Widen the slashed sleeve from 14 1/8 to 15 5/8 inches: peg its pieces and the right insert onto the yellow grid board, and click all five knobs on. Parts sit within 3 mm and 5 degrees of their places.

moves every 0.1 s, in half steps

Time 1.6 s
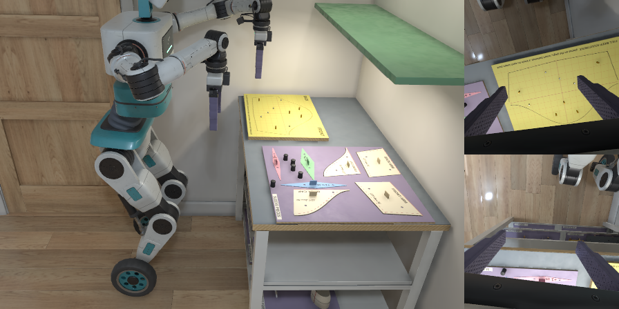C530 R496652563500600500505500600128e452596504 L538642661500600500505500600128e499590723

hold
B500500498
B501500494
B501500487
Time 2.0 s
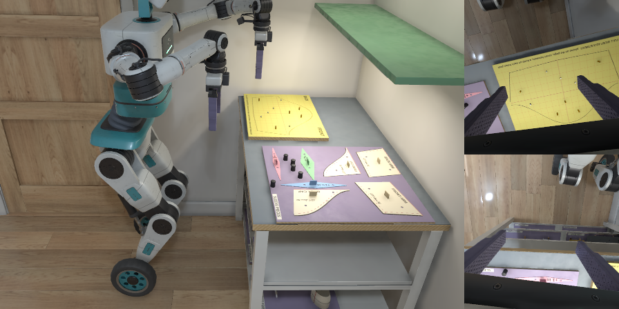C530 R496651563500600500506500600128e451596503 L538641660500600500506500600128e500590723

B501500480
B502500474
R499500498 B503500468
L501500497 B503500462
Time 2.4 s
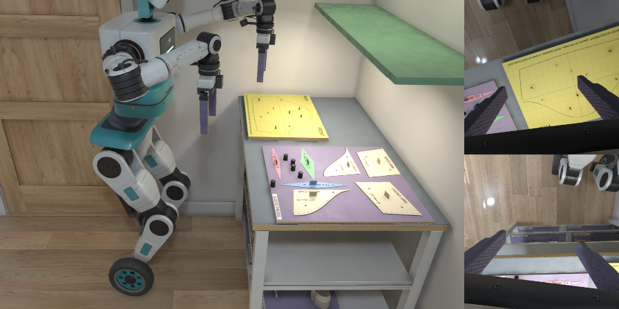C530 R491652556500600500514500599128e442596501 L540642650500600500514500599128e507590716

B504500456
B504500451
B504500446
B505499441
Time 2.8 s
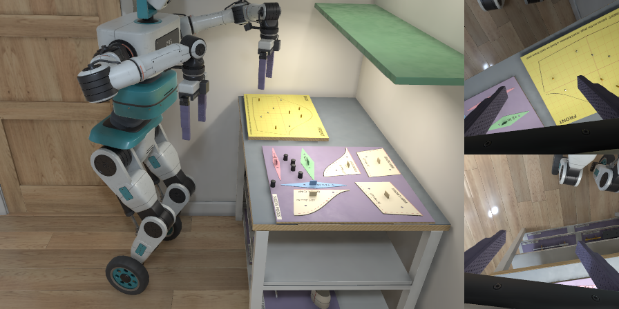C530 R480652546500600500528500596128e423596498 L543642631500600500528500596128e520590700

B505499436
R499500498 B506500432
B506500429
L500500500 B506500426
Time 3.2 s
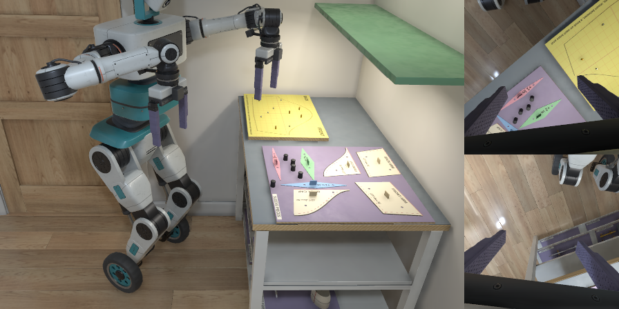C530 R460651532500600500550500587128e397596498 L541641600500600500550500587128e533590676

B506499423
L499500498 B506499420
B507500419
B507500418
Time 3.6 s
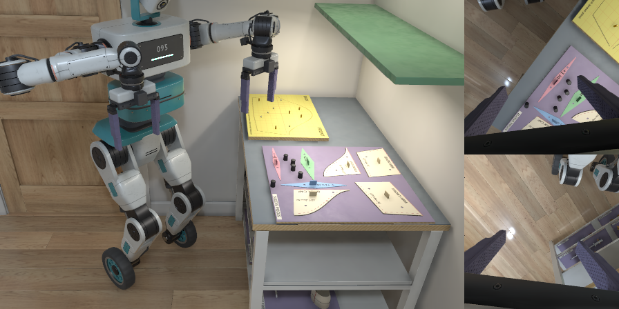C530 R439652524500600500567500574128e367596506 L533641573500600500567500574128e542590645

B507499417
B506499416
B506500416
B507500417
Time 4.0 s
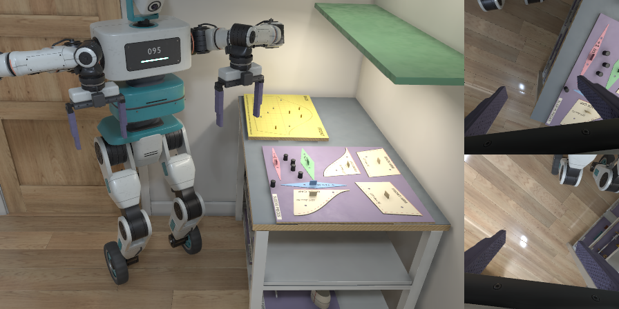C530 R409651520500600500586500552128e338596521 L513641541500600500586500551128e544590611

B507499419
B507499421
B506500423
B506500425
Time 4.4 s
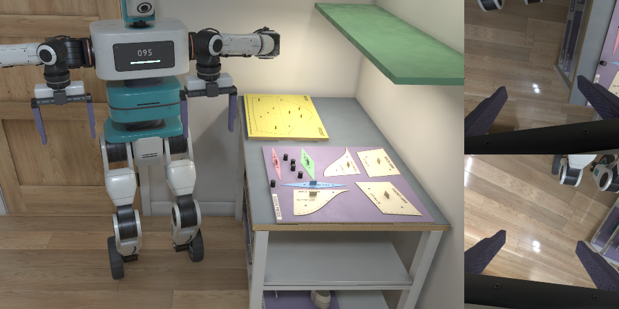C530 R387652523500600500595499532128e316596542 L493642521500600500595500532128e537590580

B506500429
B506499433
B505499436
B504500440
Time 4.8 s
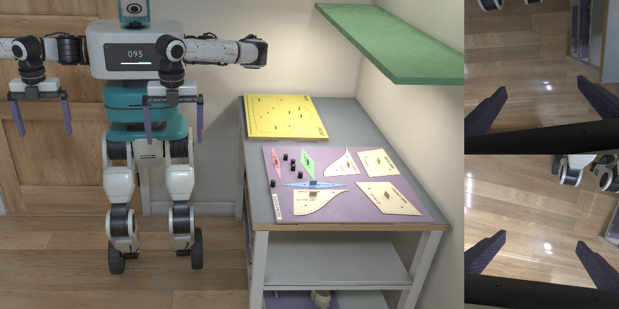C530 R367652531500600500599500512128e301596565 L470642506500600500599500511128e525590554

B504500445
L503500501 B504500451
B504500456
B503500462
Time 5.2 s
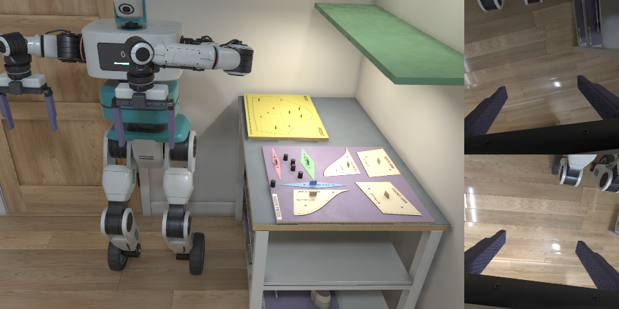C530 R352652540500600500600500495128e293596583 L449642498500600500600500494128e513590538

R502500499 B503500468
B502500474
L502500499 B502500480
B501500486
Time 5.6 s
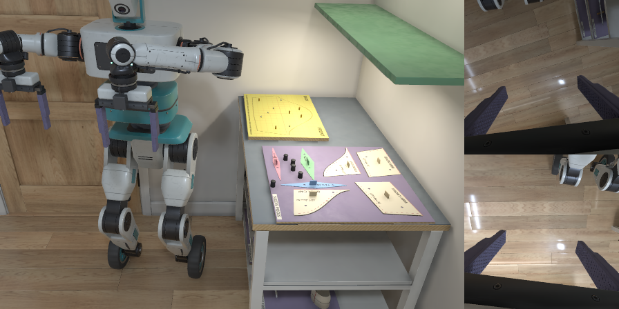C530 R346652544500600500599500487128e290596593 L440641496500600500599500487128e505590530

R502500499 L503500501 B501500493
B502500501
B507500510
R500500500 B514500520
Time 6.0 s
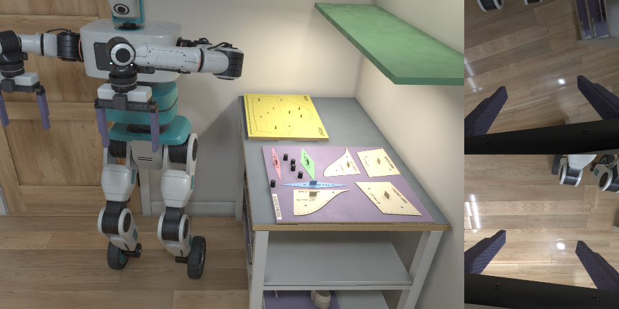C530 R347651542500600500599500488128e290596591 L441641494500600500599500488128e506590529

B522500530
R501500497 B529501540
B535502549
L503500498 B541502557
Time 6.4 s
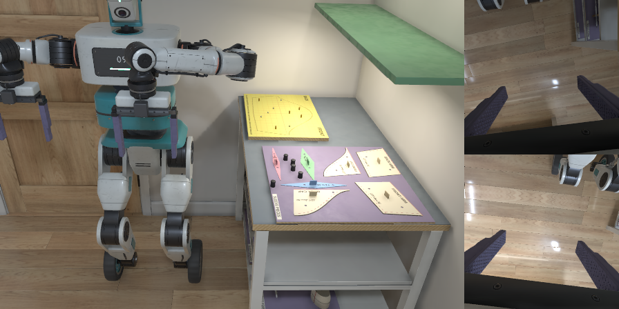C530 R357651519500600500600500502128e293596563 L457641484500600500600500501128e515590527

B546503564
R501502497 B549503569
B552504574
R503500501 L501502502 B554504577
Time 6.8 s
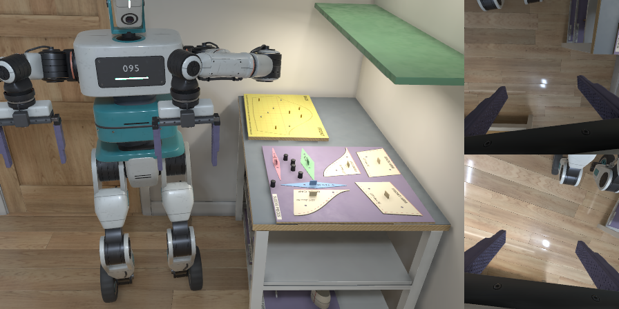C530 R380652484500600500597500523128e308596516 L486641472500600500597500523128e532590527

B556504578
B556504578
B554504577
B552504574
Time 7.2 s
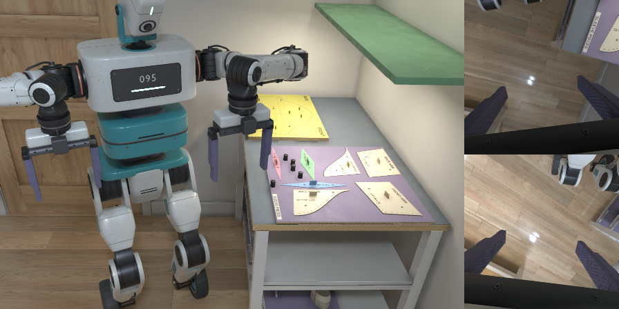C530 R414652453500600500589500546128e336596466 L519642467500600500589500545128e552590531

B549503569
B545503564
B541502557
B535501549
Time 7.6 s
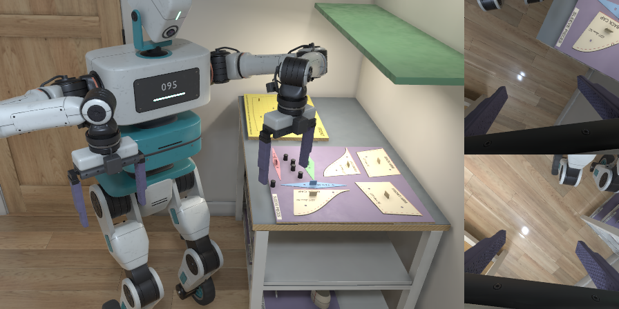C530 R446652435500600500579500562128e368596432 L546642468500600500579500561128e566590538

B529501540
L497498499 B522501531
R498498501 B515500521
R496500500 B507500511
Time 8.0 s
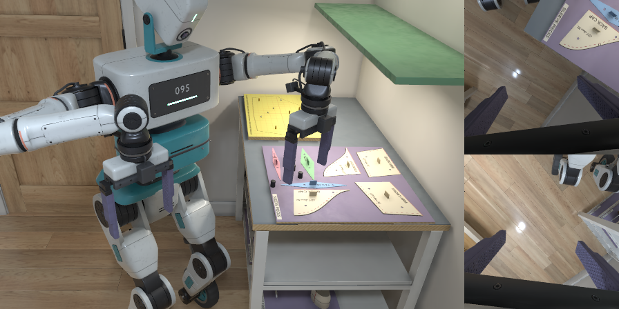C530 R461652429500600500573500568128e387596417 L558642470500600500573500568128e573590542

L497498499
hold
hold
hold
L500500500
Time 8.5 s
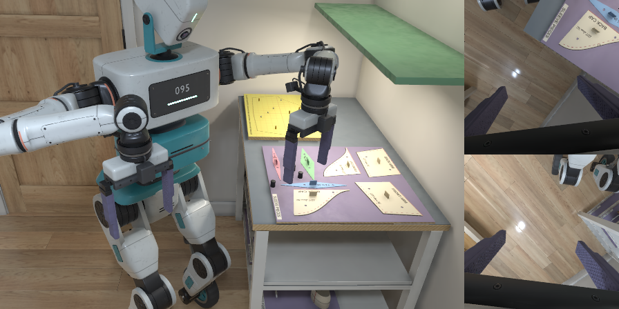C530 R460652429500600500573500568128e387596416 L558642470500600500573500568128e573590542

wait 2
R500502500 L500502500
R500512500e500512500 L500512500e500512500
R500526500e500528500 L500526500e500528500
R500536500e500538500 L500536500e500538500
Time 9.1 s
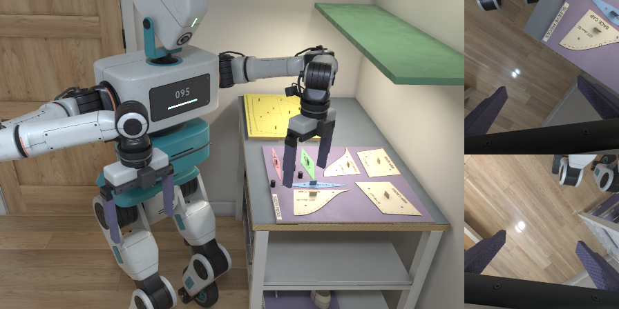C530 R460656429500600500573500568128e387599416 L558646470500600500573500568128e573593542

R500534500e500534500 L500534500e500534500
R500522500e500522500 L500522500e500522500
hold
hold
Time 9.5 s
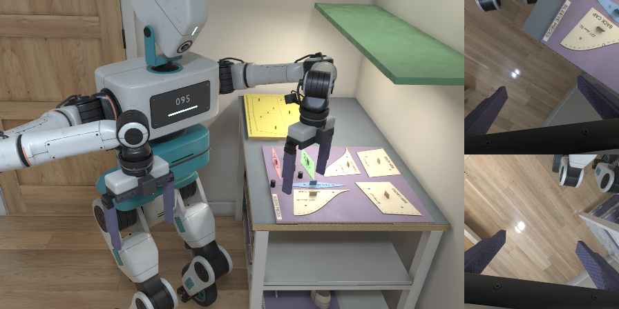C530 R460660429500600500573500568128e387604416 L558649470500600500573500568128e573598542

hold
hold
L507506516500494500485
L515512537500484500460
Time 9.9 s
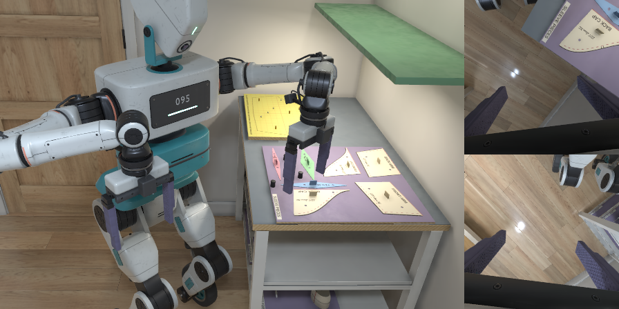C530 R460660429500600500573500568128e387604416 L559650473500600500571500571128e574598543

L521526555500476500460
L525540565500472500460
L527552568501468502460
L526560566501466502460
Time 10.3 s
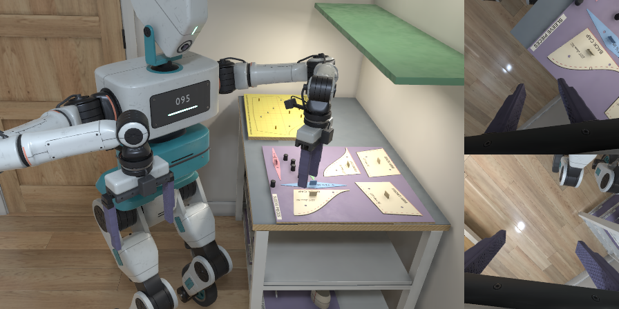C530 R460660429500600500573500568128e387604416 L563658485500600500556500583059e579603558

L525564565502466499463
L525564562500468500500
L525562562500468500500
L526560566500466500500
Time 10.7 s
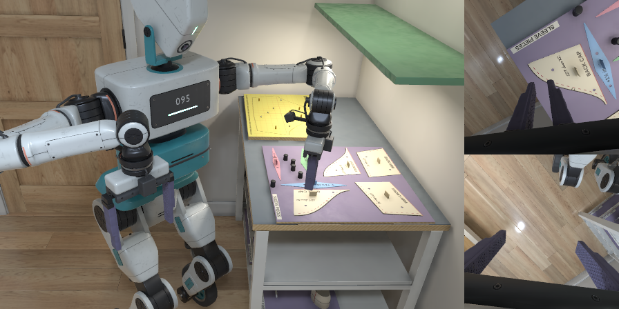C530 R460660429500600500573500568128e387604416 L569674501500600500530500595022e580610573

L527550572500466500500
L529540576501468502500
L529532576503468501500
L528526570502470499500
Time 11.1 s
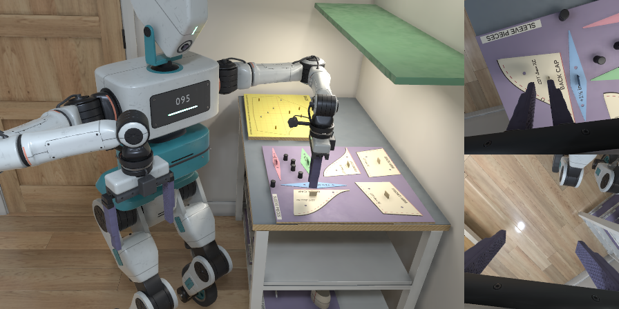C530 R460660429500600500573500568128e387604416 L576682517500600500505500600022e578614590

L521524550500478500500
L511522531500486500500
L504514511
hold
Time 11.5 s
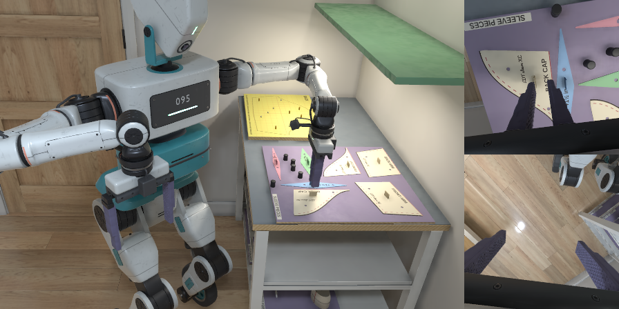C530 R460660429500600500573500568128e387604416 L578686523500600500496500600022e575616598

L500500500
hold
L501502497
L501516486
L499530479e509502476
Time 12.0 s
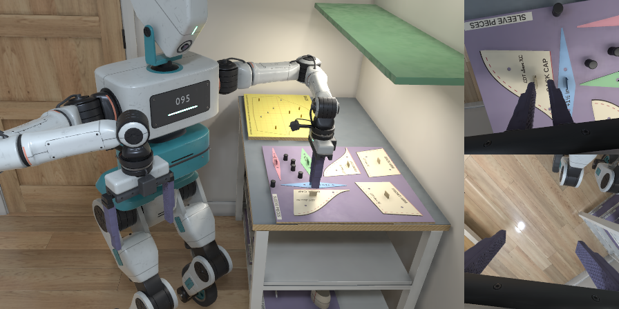C530 R460660429500600500573500568128e387604416 L578687522500600500496500600022e576616597

L500536484500502500500e506504483
L500532493e503504493
L500524500
L500512500
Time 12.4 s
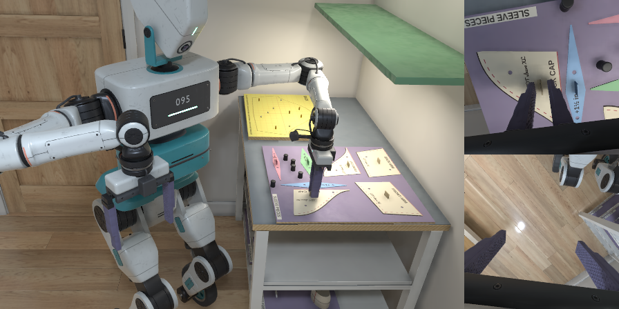C530 R460660429500600500573500568128e387604416 L578694520500600500497500600022e577617594

hold
hold
L500500500500500500478
hold
hold
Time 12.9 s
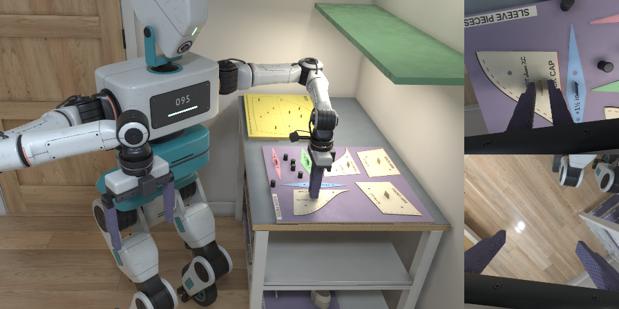C530 R460660429500600500573500568128e387604416 L578695520500600500497500600022e577617594

hold
L500496500
L500476500
L500456500
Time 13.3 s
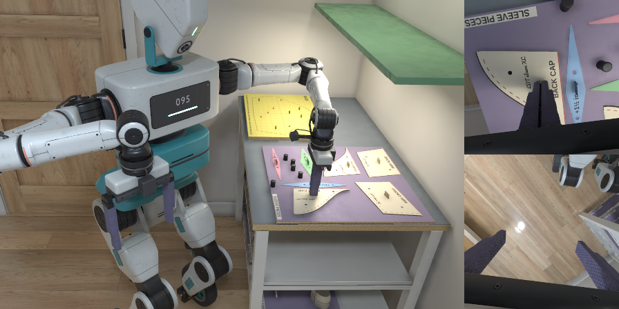C530 R460660429500600500573500568128e387604416 L578693520500600500497500600001e577616594

L500452500
L500458500
L500476500
hold
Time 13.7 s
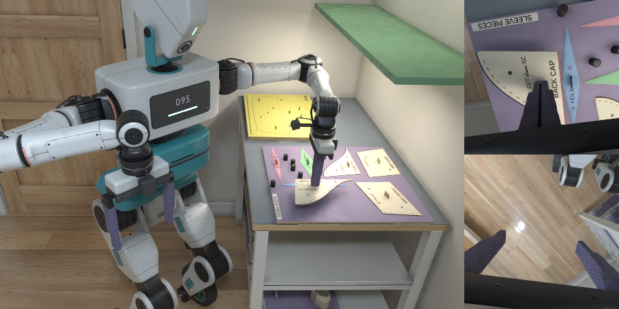C530 R460660429500600500573500568128e387604416 L578684520500600500497500600001e577614595

hold
L501490521500494500500
L503478545500486500500
L506478573500480500500
